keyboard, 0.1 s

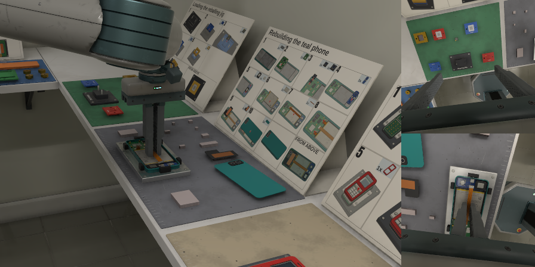R -87 460 1023, 0 100 0, -91 0 -42, 8. L -250 241 1429, 0 100 0, 39 0 -92, 128. Base. Camera 1314, 2 38 93, 100 -4 0

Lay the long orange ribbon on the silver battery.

R> z6
